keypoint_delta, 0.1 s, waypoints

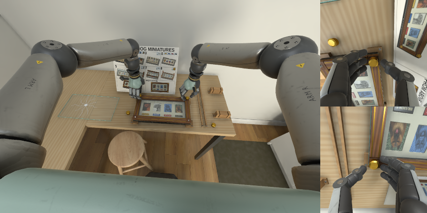R 179 598 506, -4 100 -2, -99 -4 -10, 32, tips 0 -26 145, 23 24 146, 0 24 147, -23 24 146. L -142 596 521, -1 100 -3, 28 3 96, 33, tips 0 26 145, 23 -24 147, 0 -24 147, -23 -24 147. Base. Head 4 54. Camera 655, 0 82 58, 100 0 0

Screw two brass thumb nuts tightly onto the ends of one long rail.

R497501501495500522504499471t500500500i500500500m500500500r500500500 L498500496479500507530500495t500500500i500500500m500500500r500500500 B500500500 E495498
